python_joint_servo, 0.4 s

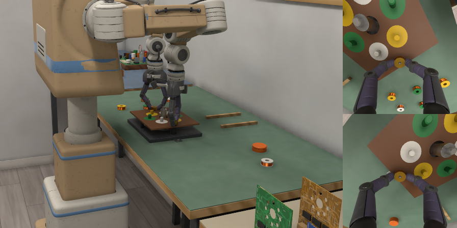R joints 94 5 -108 108 -72 -2 141, 303 -90 62, 0 0 -100, 63 78 0, 24, tips 0 -20 145, 0 20 146. L joints 93 7 -107 109 -73 -3 157, 302 100 62, -1 0 -100, -83 56 0, 17, tips 0 17 145, 0 -17 145. Torso joints 559. Base. Camera -310 -1436 543, 39 87 -30, 92 -40 3
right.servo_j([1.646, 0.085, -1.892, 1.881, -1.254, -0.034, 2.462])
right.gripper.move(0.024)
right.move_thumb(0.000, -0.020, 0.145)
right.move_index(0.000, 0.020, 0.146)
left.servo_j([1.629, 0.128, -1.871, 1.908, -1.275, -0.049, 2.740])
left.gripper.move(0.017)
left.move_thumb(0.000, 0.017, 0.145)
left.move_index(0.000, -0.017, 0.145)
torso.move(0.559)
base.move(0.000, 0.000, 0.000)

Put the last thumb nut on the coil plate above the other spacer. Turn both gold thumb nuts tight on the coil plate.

right.servo_j([1.720, 0.064, -1.987, 1.898, -1.140, 0.005, 1.604])
right.move_thumb(0.000, -0.020, 0.144)
right.move_index(0.000, 0.021, 0.146)
left.servo_j([1.679, 0.104, -1.934, 1.908, -1.207, -0.018, 2.063])
left.gripper.move(0.002)
left.move_thumb(0.000, -0.013, 0.129)
left.move_index(0.000, 0.024, 0.120)
